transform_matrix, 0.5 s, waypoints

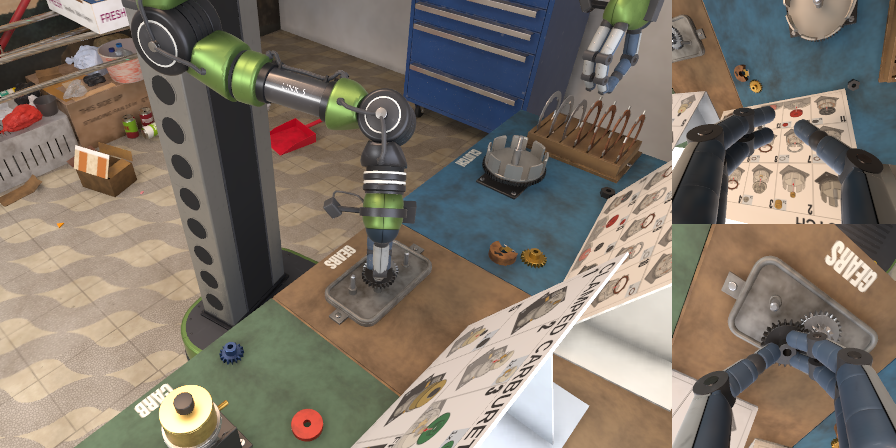R 437 -235 65, -1 1 -100, -47 88 2, 6, tips 0 -12 145, 12 11 146, -12 12 147. L 636 156 263, 1 -29 -96, 45 86 -26, 18, tips 0 18 145, 12 -17 146, -12 -17 146. Base. Camera 686 -754 656, -40 64 -66, 85 53 -1
right matrix: -0.884 -0.467 -0.010 0.437 -0.467 0.884 0.013 -0.235 0.003 0.016 -1.000 0.065; gripper: 0.006; thumb: 0.000 -0.012 0.145; index: 0.012 0.011 0.146; middle: -0.012 0.012 0.147
left matrix: -0.893 0.449 0.011 0.636 0.427 0.856 -0.293 0.156 -0.141 -0.257 -0.956 0.263; gripper: 0.018; thumb: 0.000 0.018 0.145; index: 0.012 -0.017 0.146; middle: -0.012 -0.017 0.146
base: 0.000 0.000 0.000

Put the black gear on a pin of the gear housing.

right matrix: -0.884 -0.467 -0.009 0.437 -0.467 0.884 0.013 -0.236 0.002 0.015 -1.000 0.047; gripper: 0.000; thumb: 0.000 -0.003 0.141; index: 0.012 0.004 0.143; middle: -0.012 0.003 0.143
left index: 0.012 -0.017 0.147; middle: -0.012 -0.017 0.147
